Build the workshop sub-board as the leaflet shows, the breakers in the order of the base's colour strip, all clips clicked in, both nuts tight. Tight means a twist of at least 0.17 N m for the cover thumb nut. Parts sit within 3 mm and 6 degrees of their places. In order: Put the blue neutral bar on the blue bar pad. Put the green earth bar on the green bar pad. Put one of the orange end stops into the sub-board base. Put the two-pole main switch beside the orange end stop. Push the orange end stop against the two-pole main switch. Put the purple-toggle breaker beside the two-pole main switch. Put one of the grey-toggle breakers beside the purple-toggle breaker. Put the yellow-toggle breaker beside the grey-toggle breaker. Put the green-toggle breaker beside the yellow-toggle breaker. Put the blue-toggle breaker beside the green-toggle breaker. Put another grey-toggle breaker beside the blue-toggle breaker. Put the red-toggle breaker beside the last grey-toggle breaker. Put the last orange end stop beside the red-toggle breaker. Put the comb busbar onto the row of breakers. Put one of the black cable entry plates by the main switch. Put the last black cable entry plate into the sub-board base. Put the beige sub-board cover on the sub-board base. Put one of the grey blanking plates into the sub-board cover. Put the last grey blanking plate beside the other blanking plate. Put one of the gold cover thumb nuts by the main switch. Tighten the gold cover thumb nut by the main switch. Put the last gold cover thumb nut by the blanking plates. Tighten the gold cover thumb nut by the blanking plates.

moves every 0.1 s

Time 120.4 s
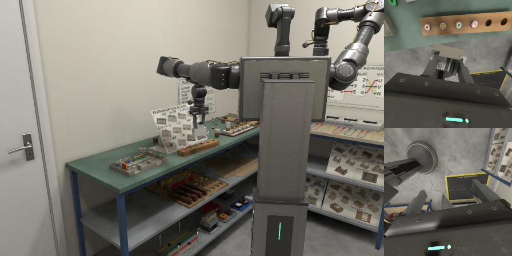C514 R672526658500600500554500584110e713455610 L509610687500600500588500548044e465517653

hold
L492499498500503500500
L482499495500506500500
L465499491500512500500
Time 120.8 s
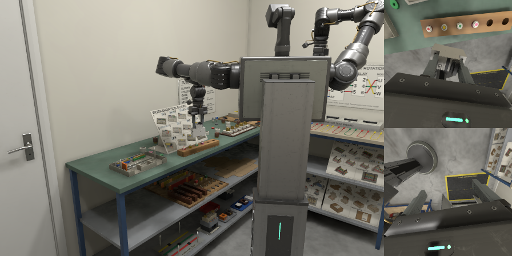C514 R672526659500600499554500584110e713455610 L506610686500600500590500544044e463517651

L453499488500516500500
L445499486500518500500
L443499486500519500500
L443500486500520500500
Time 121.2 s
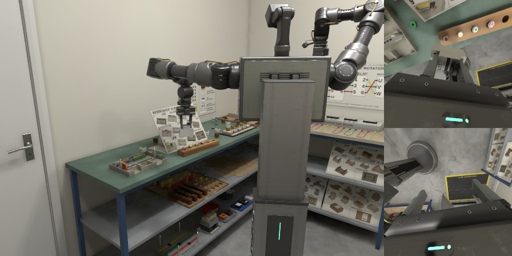C514 R671526658500600500554500584110e713455610 L486610682500600500597500523044e453519637

L443500486500520500500
L443499486500520501500
L443499486500520501500
L444499486500520501500
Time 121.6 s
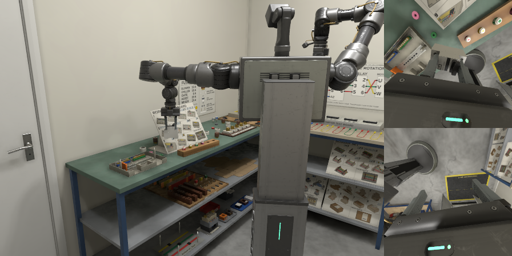C514 R672526658500600500554500584110e713455610 L463610676500600500600500496044e445521623

L444499486500520500500
L444499486500520500500
L443499486500520500500
L444499487500520501500
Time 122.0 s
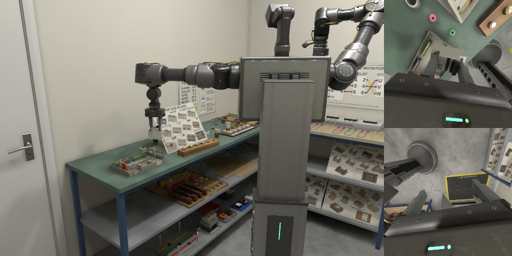C514 R671526658500600500554500584110e713455610 L441610671501600500595499469044e442523614

L444499486500520501500
L445499482500520501500
L448499477500518501500
L456499467500515501500
